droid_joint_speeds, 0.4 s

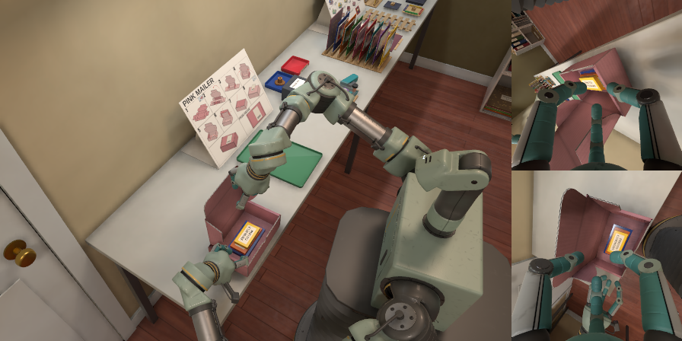R joints 113 14 -92 101 -127 116 68, 504 -32 256, 34 -12 -93, -86 35 -36, 45, tips 0 -30 146, 27 15 147, -26 15 146. L joints 61 42 -56 99 -103 91 103, 485 96 104, -10 -70 -71, 10 70 -71, 35, tips 0 26 147, 23 -13 147, -22 -13 146. Torso joints 265. Base. Camera 228 570 1105, 24 -62 -75, -93 -37 0

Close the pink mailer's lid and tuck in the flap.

[0.06, 0.09, 0.03, -0.11, 0.11, -0.16, -0.54, 0.68, 0.000, 0.000, 0.000, 0.000, 0.000, 0.000, 0.000, 0.000, 0.000, 0.00, 0.00, 0.00, 0.00, 0.00, 0.00, 0.00, 0.75, 0.000, 0.000, 0.000, 0.000, 0.000, 0.000, 0.000, 0.000, 0.000, 0.000, 0.000, 0.000, 0.000]
